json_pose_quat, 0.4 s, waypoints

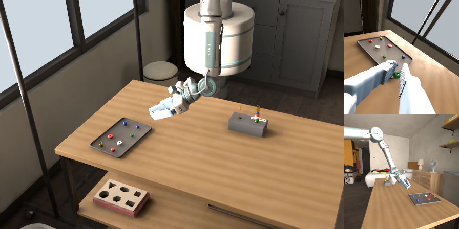R 660 90 78, 45 -75 -48, -82 -56 10, 15. Base. Camera 1719 968 989, -67 -49 -56, -58 82 -3
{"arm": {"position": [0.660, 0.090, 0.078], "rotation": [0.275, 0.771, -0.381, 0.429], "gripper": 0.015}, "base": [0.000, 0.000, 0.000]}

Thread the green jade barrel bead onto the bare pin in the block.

{"arm": {"position": [0.607, 0.168, 0.098], "rotation": [0.231, 0.808, -0.298, 0.453], "gripper": 0.012}}
